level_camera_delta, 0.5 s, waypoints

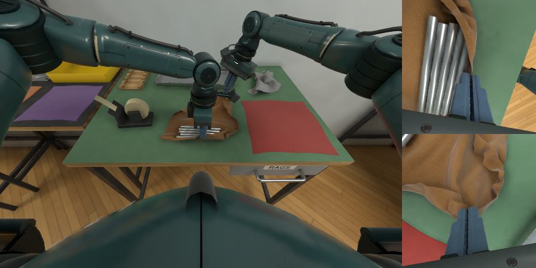R 101 316 496, -27 96 0, -73 -21 65, 2. L 7 365 308, -1 100 -8, -6 -8 -100, 1. Base. Head 0 50. Camera 1227, 0 77 64, 100 0 0

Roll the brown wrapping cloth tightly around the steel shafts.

R500500500500501500498 L499491512493500500499 B500500500 E501500
